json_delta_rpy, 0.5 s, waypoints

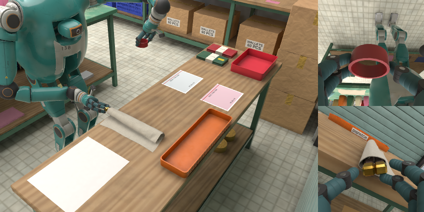R 467 -103 16, 100 3 0, 3 -84 54, 39, tips 0 -28 145, 12 37 147, -12 21 144. L 442 204 253, -50 0 -87, 0 -100 1, 53, tips 0 34 145, 12 -36 146, -12 -36 146. Base. Camera 1300 -854 867, -46 66 -60, 81 59 3

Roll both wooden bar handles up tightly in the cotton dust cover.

{"right": {"position": {"x": -4.4, "y": -0.7, "z": 0.0}, "grip": 0.37, "thumb": {"thumb_x": 0.0, "thumb_y": -4.8, "thumb_z": 0.4}, "index": {"index_x": 0.0, "index_y": -4.8, "index_z": 0.0}, "middle": {"middle_x": 0.0, "middle_y": 11.6, "middle_z": 2.1}}, "left": {"position": {"x": -0.9, "y": -0.1, "z": -0.8}, "rotation": {"roll": -0.3, "pitch": -0.2, "yaw": 0.3}, "grip": 0.30, "thumb": {"thumb_x": 0.0, "thumb_y": -34.2, "thumb_z": -12.1}, "index": {"index_x": 0.0, "index_y": 26.2, "index_z": -5.9}, "middle": {"middle_x": 0.0, "middle_y": 32.6, "middle_z": -9.9}}, "base": {"forward": 0.6, "left": 0.1, "turn_left": 0.0}}
